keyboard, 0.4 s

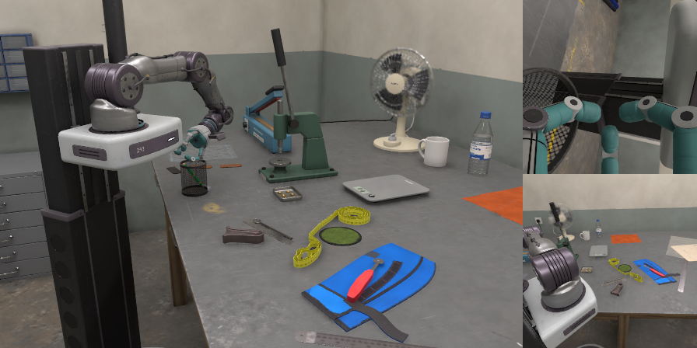R -242 394 1353, -46 35 -81, -66 -75 4, 18, tips 0 -16 111, 14 8 111, -14 8 111. Camera 1386, 0 32 95, 100 1 0

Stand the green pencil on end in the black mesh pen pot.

> d6 r57 w9 i9 l5 z37 thumb 0 -20 5 index 18 10 6 middle -18 10 6
